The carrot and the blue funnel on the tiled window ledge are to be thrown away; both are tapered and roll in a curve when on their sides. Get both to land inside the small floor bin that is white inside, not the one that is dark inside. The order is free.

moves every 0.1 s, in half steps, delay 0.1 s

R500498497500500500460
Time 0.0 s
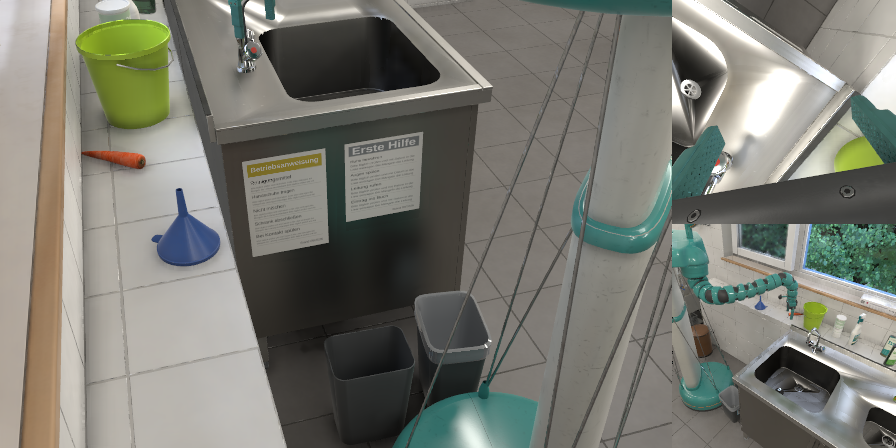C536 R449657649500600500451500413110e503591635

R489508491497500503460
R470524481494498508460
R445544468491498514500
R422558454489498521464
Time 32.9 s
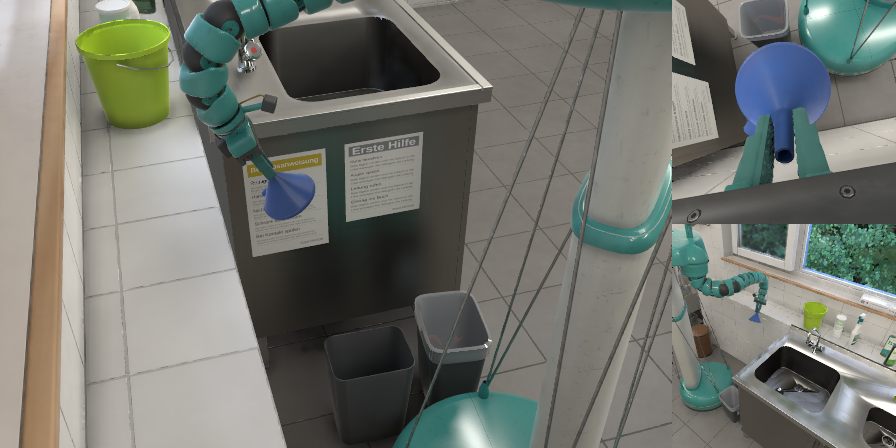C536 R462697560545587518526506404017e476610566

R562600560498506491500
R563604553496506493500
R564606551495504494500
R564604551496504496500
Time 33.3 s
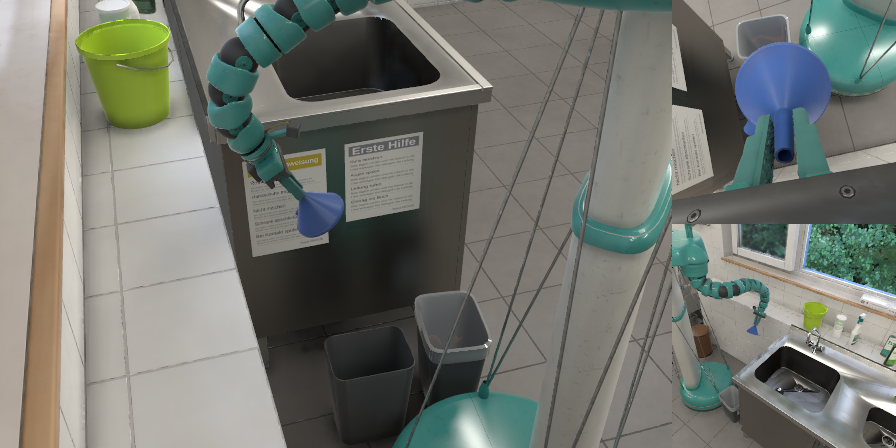C536 R475719573553584514522502403017e476623575

R565602549496504498500
R571604547494504500500
R570602545494504502500
R568604544496504504500
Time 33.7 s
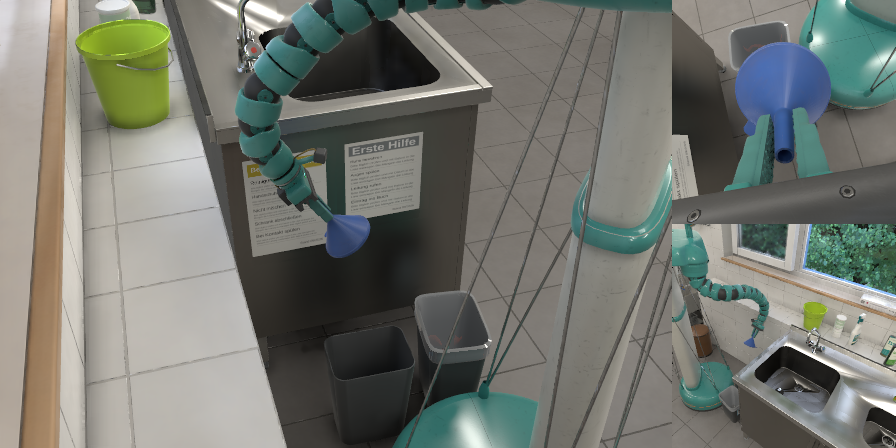C536 R489741583556582509519498402017e480639584

R571600544496502504500
R577600541496502504500
R578600540495502507500
R581598540497504508500
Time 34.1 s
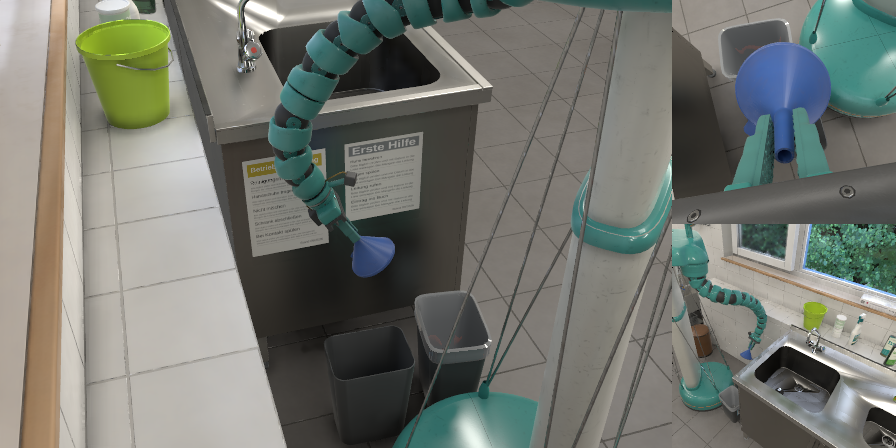C536 R504763592555584504517494402017e488657594

R584596538497502511500
R585592539498502513500
R588592536499502514500
R588590536500502516500
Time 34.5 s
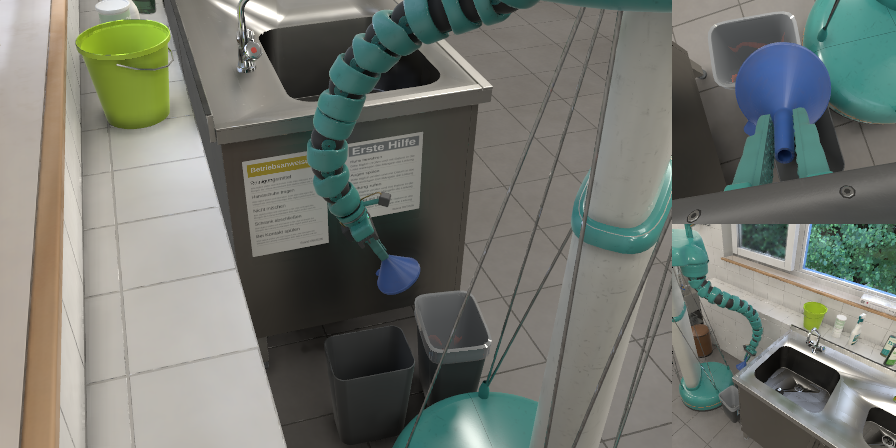C536 R522783601550587500515492402017e501673602

R594586534502500517500
R596584535503500519500
R597582534503500521500
R597578534504500523500
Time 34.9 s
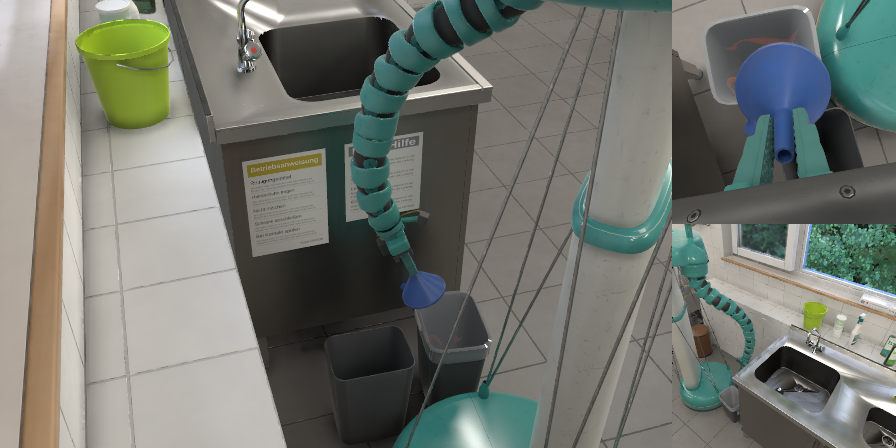C536 R541802608540592500515494401017e519687608

R586568531506498522500
R572556527509498519500
R557540519508500515500
R535524512505500512500
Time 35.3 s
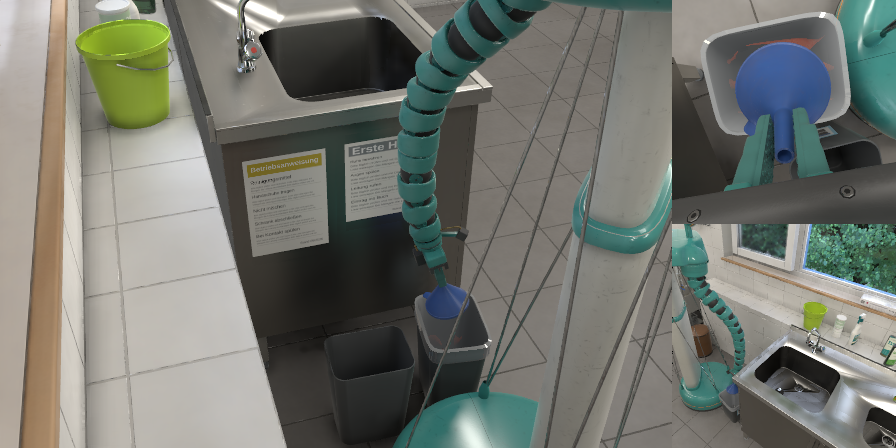C536 R559817615527596503516499401017e540699609

R517512507
hold
hold
hold
